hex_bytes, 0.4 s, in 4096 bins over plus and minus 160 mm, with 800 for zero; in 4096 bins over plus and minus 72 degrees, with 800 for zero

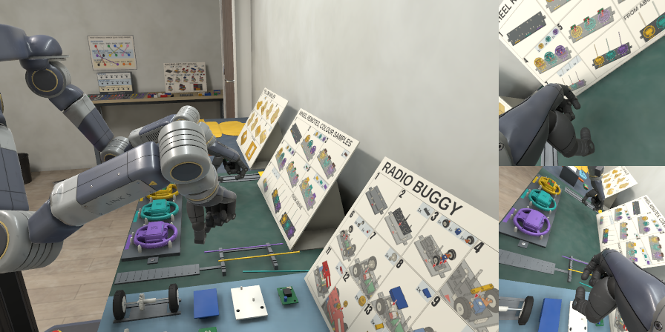R -87 349 565, 0 100 0, 18 0 98, 5, tips 17 32 106, 18 61 108, 6 44 74, -10 40 66, -22 39 60. L -70 416 1005, 3 100 0, -98 3 -19, 22, tips 17 -20 107, 17 -73 108, 6 -43 74, -10 -40 66, -21 -39 60. Base. Camera 473, -1 34 94, 100 2 0

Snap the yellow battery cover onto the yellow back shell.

800800800800800800F358008008008008008008008008008008008008008008004C14D081A800800800C30800800800800800800800800800800800800800800800800800800
